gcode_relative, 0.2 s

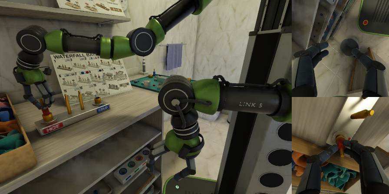R 683 137 102, -9 -2 -100, -99 -9 9, 10, tips 0 -14 145, 12 13 146, -12 13 146. L 210 221 -28, 37 -1 -93, -93 0 -37, 60, tips 0 39 145, 12 -38 146, -12 -38 146. Base. Camera 190 518 314, 21 -91 -36, -98 -22 -2

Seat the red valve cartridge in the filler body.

T1 G91 G1 X-0.6 Y-0.3 Z-3.0 A0.0 B0.0 C0.0 S0.0
T2 G91 G1 X0.0 Y0.0 Z0.0 A0.0 B0.0 C0.0 S60.5
